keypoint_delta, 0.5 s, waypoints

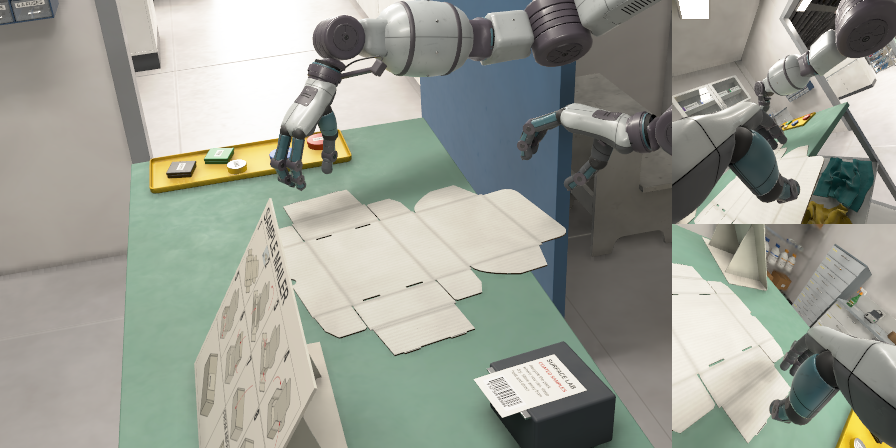R -114 741 1481, -2 100 -2, -70 -3 -72, 56, tips 21 20 153, 30 96 154, 6 97 154. L 310 714 1381, -47 83 31, 69 56 -45, 68, tips 22 -14 153, 30 -102 155, 6 -103 154. Base. Camera 1675, -5 50 86, 100 9 0

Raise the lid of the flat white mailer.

R505528503503500503497499496t500499500i500500500m500500500 L510553497488495509498494502t500501500i500501500m500501500 B500500500
